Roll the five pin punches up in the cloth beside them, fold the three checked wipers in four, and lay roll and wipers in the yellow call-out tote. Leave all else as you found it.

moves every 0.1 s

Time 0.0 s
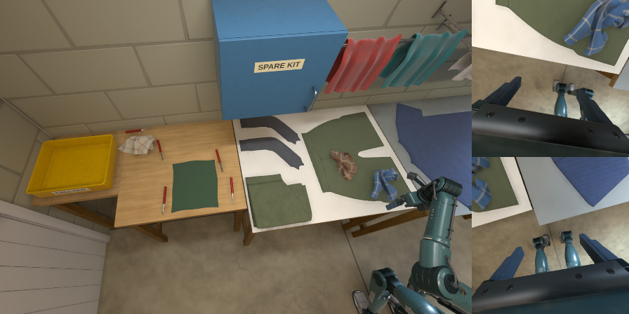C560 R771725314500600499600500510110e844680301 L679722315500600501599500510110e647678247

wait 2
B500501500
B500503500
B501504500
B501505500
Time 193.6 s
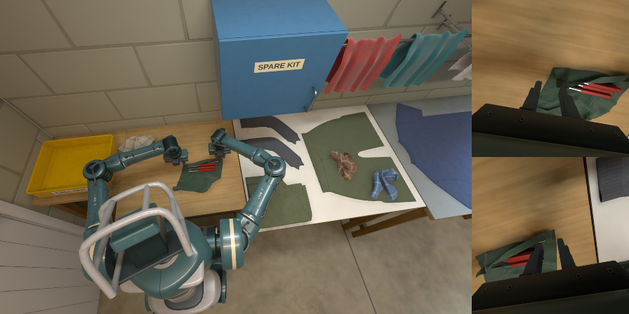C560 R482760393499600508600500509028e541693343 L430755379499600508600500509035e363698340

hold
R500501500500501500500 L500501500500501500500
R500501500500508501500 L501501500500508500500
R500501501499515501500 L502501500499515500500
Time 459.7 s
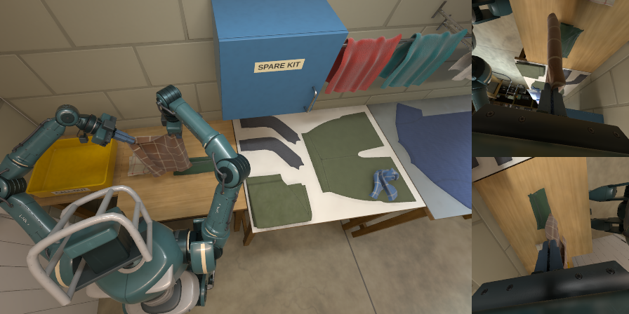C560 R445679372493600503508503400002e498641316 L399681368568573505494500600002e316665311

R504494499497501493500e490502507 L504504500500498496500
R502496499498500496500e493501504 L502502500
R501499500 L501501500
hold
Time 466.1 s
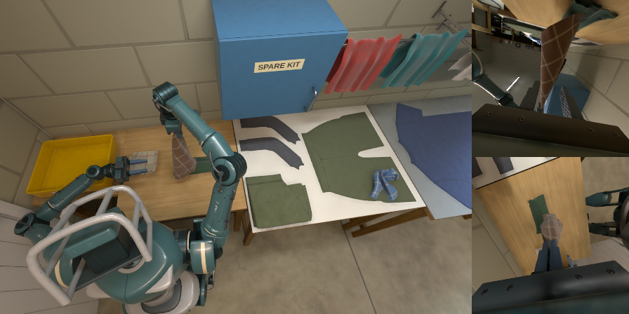C560 R446677371500600500508500400002e495641318 L398725363598504522478500598040e297727292

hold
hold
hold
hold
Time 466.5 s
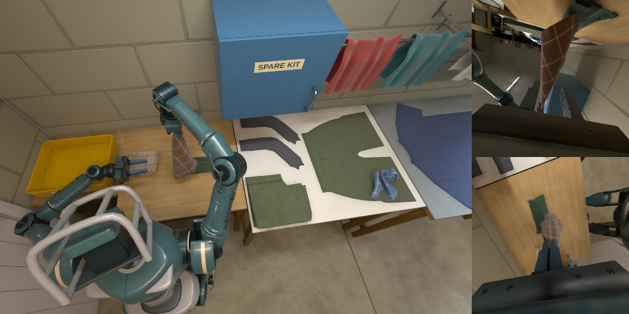C560 R446677371500600500508500400002e495641318 L398725363598504522478500598040e297727292

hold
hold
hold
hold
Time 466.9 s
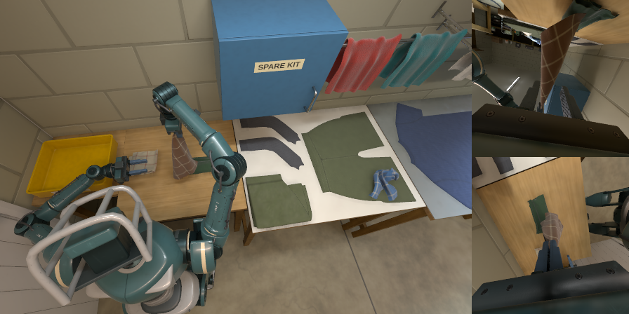C560 R446677371500600500508500400002e495641318 L398725363598504522478500598040e297727292

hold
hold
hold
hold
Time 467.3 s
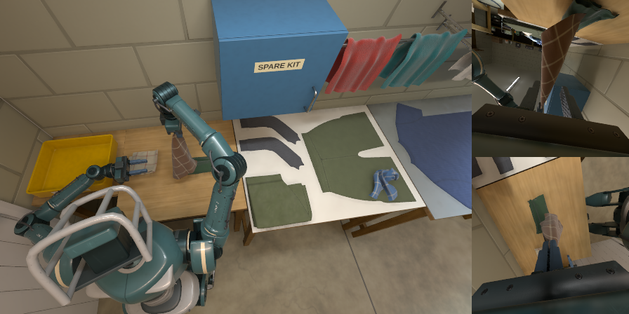C560 R446677371500600500508500400002e495641318 L398725363598504522478500598040e297727292

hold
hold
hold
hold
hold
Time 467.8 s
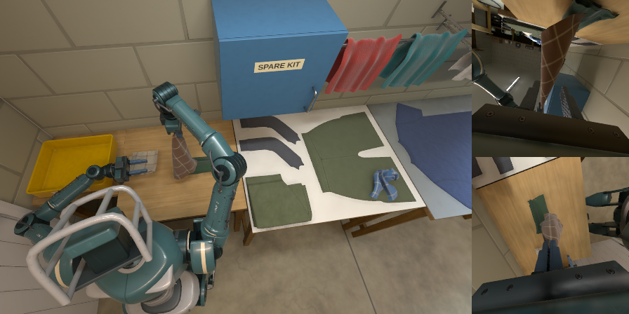C560 R446677371500600500508500400002e495641318 L398725363598504522478500598040e297727292

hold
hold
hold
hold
R500500500500499500500 L502502501
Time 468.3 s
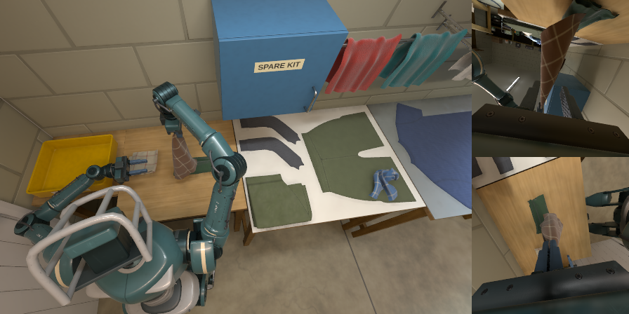C560 R446677371500600500508500400002e495641318 L398725363598504522478500598040e297727292

R500500500500498500500 L504503502e504507503
R500500500500495500500 L505504502e504509502
R500500500500493500500 L505504502e504508502
R500500500500491500500 L504503502500499500500e504507502
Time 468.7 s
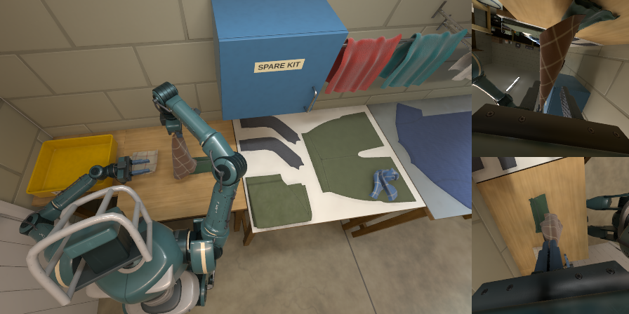C560 R446677371499600500516501401002e496641318 L401727363598503522478500598040e299731294

R500500500499489499500 L504504502e504508501
R500500500499488499500 L504504502e504507502
R500500500500486500500 L504504502e504506503
R500500500500485500500 L505503502
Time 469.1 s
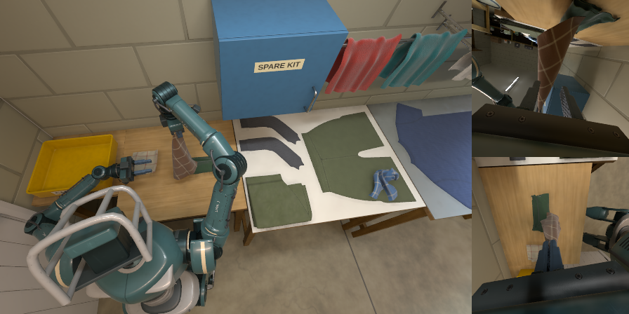C560 R446677371500600500535500406002e496642319 L402729364597503522478500597040e300734294

R500500500500484500500 L505503502
R500500500500484500500 L504503502500499500500
R500500499500483500500 L504504502
R500500499500483500500 L504504502
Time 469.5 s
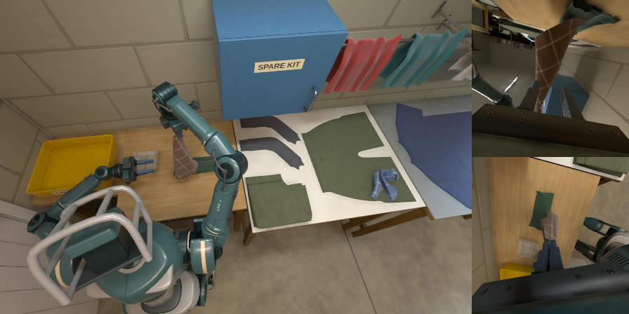C560 R446677371500600500557500418002e497644321 L405730365597503523477500597040e301735296

R500500500500483500500 L504503502
R500500501500484500500 L504503502
R500499500500484500500 L505503502
R500500500500485500500e501500501 L505504502500499500500
